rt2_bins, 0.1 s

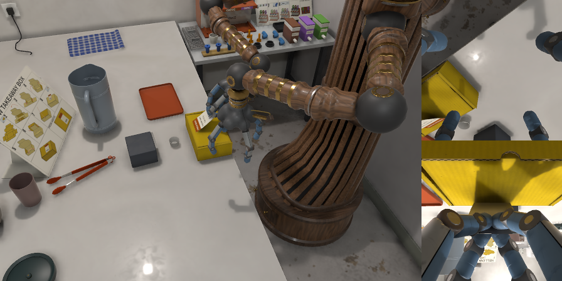R 588 6 891, 71 1 -71, 49 72 50, 4, tips 0 -11 178, 12 0 178, -1 12 178, -12 0 177. L 570 278 958, 0 0 -100, -19 98 0, 150, tips 0 85 179, 85 0 178, 0 -85 179, -85 0 179. Base. Camera 876 1126 1836, -18 -70 -69, -97 25 0

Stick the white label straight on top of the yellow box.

0 125 128 121 128 128 128 255 128 128 128 128 128 128 128 128 128 128 128 128 128 128 128 128 128 128 59 128 128 128 128 128 128 128 128 128 128 128 128 128 128 128
